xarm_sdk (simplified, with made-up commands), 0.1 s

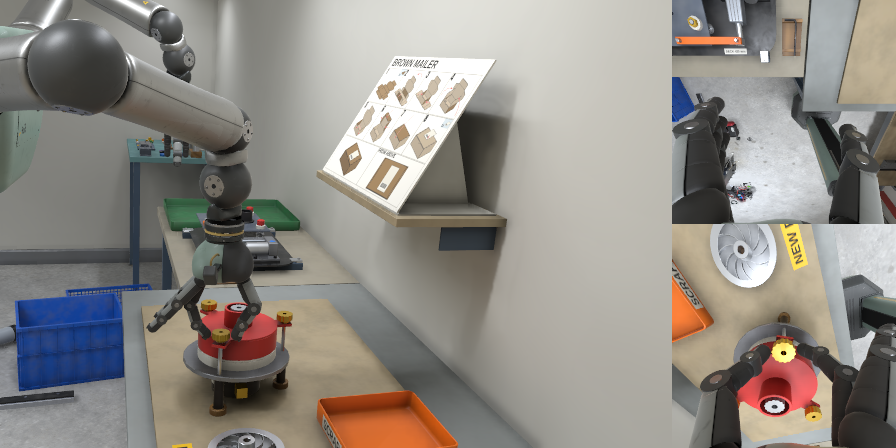R 460 -309 156, 0 0 -100, -98 21 -1, 30, tips 0 -25 145, 23 100 131, 0 23 147, -23 100 131. L 398 391 323, 0 0 -100, 0 -100 0, 126, tips 0 76 145, 23 -74 147, 0 -74 147, -23 -74 147. Base. Camera 372 -1280 572, 25 94 -23, 97 -24 8
right.set_servo_cartesian([459.7, -309.1, 156.1, -179.7, -0.2, -102.4])
right.set_gripper_position(203)
right.move_thumb(0.0, -25.1, 145.1)
right.move_index(23.0, 100.2, 131.4)
right.move_middle(0.0, 22.7, 146.6)
right.move_ring(-23.0, 100.2, 131.4)
left.set_servo_cartesian([398.0, 390.9, 322.9, 179.9, 0.1, 0.0])
left.set_gripper_position(850)
left.move_thumb(0.0, 75.8, 144.9)
left.move_index(23.0, -74.1, 146.5)
left.move_middle(0.0, -74.1, 146.5)
left.move_ring(-23.0, -74.1, 146.5)
base.move(0.0, 0.0, 0.0)

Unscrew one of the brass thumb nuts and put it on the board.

right.set_servo_cartesian([459.6, -307.8, 155.8, -179.7, -0.1, -130.6])
right.set_gripper_position(205)
right.move_thumb(0.0, -24.9, 145.4)
right.move_index(23.0, 102.4, 130.0)
right.move_middle(0.0, 22.4, 146.5)
right.move_ring(-23.0, 102.4, 130.0)
left.set_servo_cartesian([398.0, 391.1, 322.8, 179.9, 0.0, 0.0])
base.move(0.0, 0.1, 0.0)
